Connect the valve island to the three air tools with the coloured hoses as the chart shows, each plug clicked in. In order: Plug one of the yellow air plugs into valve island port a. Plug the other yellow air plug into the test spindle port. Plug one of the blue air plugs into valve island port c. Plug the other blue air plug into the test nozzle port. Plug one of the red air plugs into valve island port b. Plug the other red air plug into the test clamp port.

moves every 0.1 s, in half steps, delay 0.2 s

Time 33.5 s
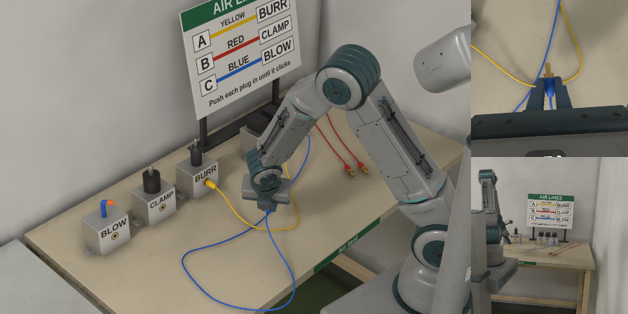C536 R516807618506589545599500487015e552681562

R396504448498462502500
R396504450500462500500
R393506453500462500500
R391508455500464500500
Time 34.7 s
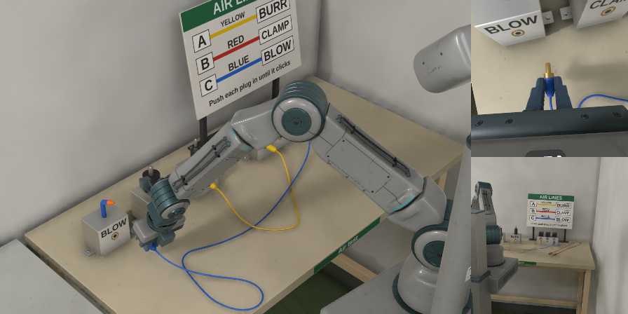C536 R446813593472590534577500564015e530703567

R471506507500490502500
R486502503
hold
hold
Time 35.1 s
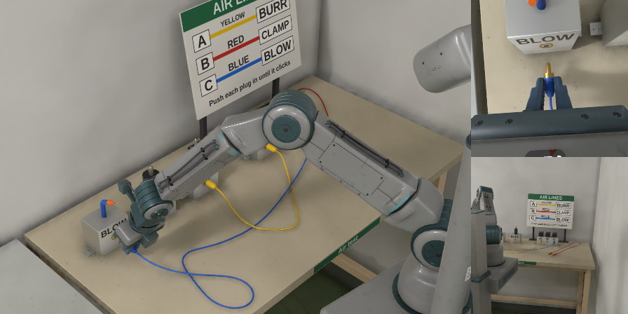C536 R439815594468589532571500570015e527708569

hold
R497500507500500498500
R492498512499500496500
R489500515
R489498515498500498500
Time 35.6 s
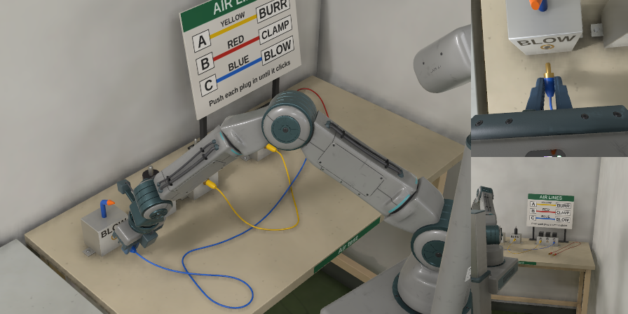C536 R438815595469590532571500570015e527710571

R491498512
R490500510
R490504509
R490502510
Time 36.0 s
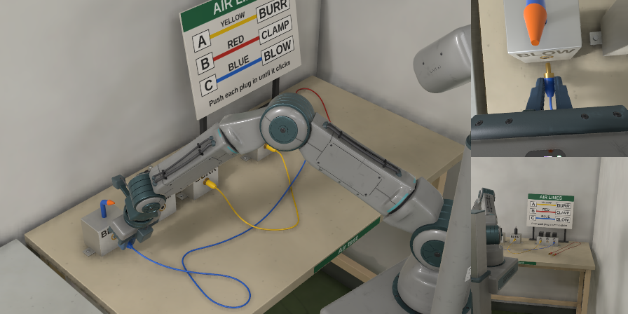C536 R436815598470591530571500570015e526712573

R491500512
R489498513
R487498515
R486498518
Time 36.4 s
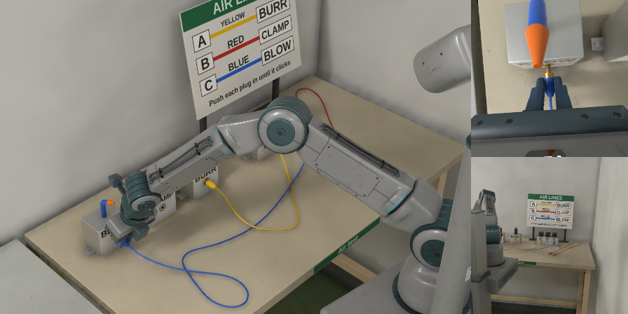C536 R434815600470591530571500570015e525715574

R487498515
R483500516
R485500516
R491500512
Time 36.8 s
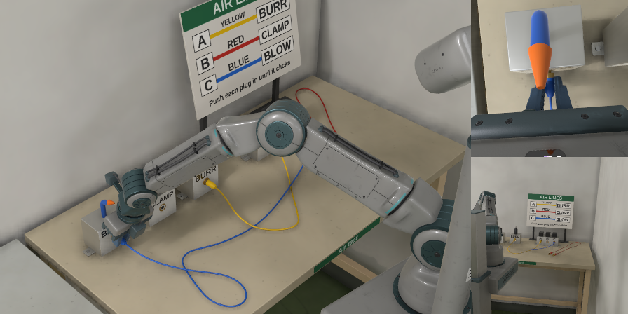C536 R432815602471591530572500570015e524718575

hold
hold
R495498507
R499498504
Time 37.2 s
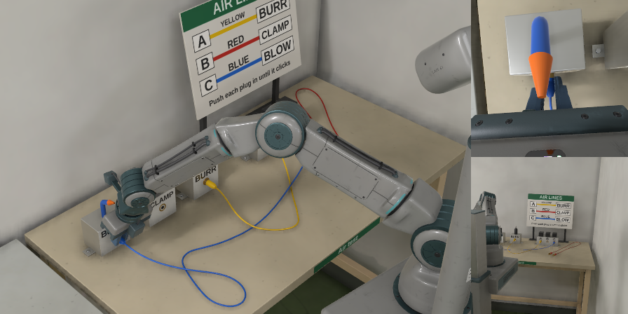C536 R432815602471591530571500570015e524718576

R500498502
R502498500
hold
hold
